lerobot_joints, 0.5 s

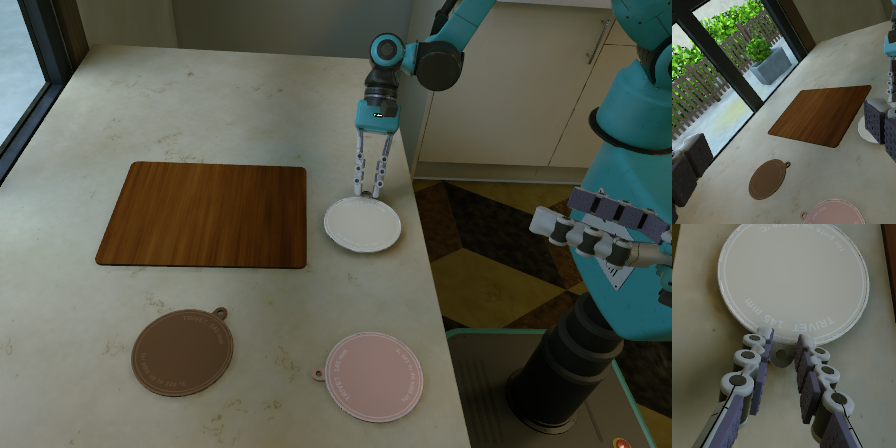R joints 11 52 158 39 91 88, 551 -118 33, 10 63 -77, 99 -16 0, 20. L joints 51 11 149 82 94 69, 431 273 346, 73 -67 -15, -67 -66 -35, 116. Torso joints 221. Camera 694 650 682, -8 -71 -70, -100 4 8
{"right_j1.pos": 11.4, "right_j2.pos": 52.1, "right_j3.pos": 158.0, "right_j4.pos": 39.4, "right_j5.pos": 91.3, "right_j6.pos": 88.2, "right_grip.pos": 17, "left_j1.pos": 51.5, "left_j2.pos": 11.3, "left_j3.pos": 148.8, "left_j4.pos": 81.6, "left_j5.pos": 93.8, "left_j6.pos": 68.9, "left_grip.pos": 100, "t1.pos": 221.4}

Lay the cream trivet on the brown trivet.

{"right_j1.pos": 11.6, "right_j2.pos": 48.5, "right_j3.pos": 155.3, "right_j4.pos": 39.6, "right_j5.pos": 91.4, "right_j6.pos": 88.0, "right_grip.pos": 0, "left_j1.pos": 51.5, "left_j2.pos": 11.3, "left_j3.pos": 148.8, "left_j4.pos": 81.5, "left_j5.pos": 93.8, "left_j6.pos": 68.8, "left_grip.pos": 100, "t1.pos": 221.6}
